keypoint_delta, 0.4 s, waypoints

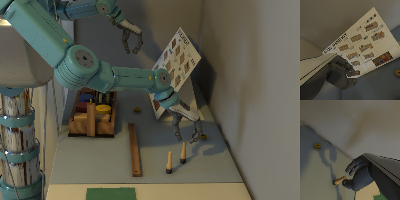R 150 705 1268, 0 100 0, 100 0 -9, 21, tips 15 29 124, 24 65 125, 7 65 125. L -46 586 1773, 0 100 0, -93 0 -37, 13, tips 15 -33 124, 24 -61 125, 6 -61 125. Base. Camera 800, 2 41 91, 100 -5 0

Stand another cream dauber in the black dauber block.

R500519501505500499496500500t500500500i500500500m500500500 L500500500505500502496500498i500500501m500500500 B500500500
